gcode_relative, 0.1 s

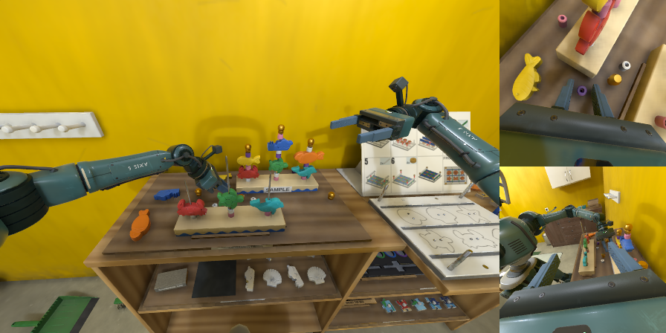R 510 -271 272, -14 98 -15, 99 14 0, 91. L 593 50 30, 21 -58 -79, -94 -34 0, 34. Base. Camera 119 -5 410, 86 -4 -52, -5 -100 0

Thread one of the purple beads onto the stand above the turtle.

T2 G91 G1 X0.0 Y0.0 Z0.0 A0.0 B0.0 C0.0 S30.8
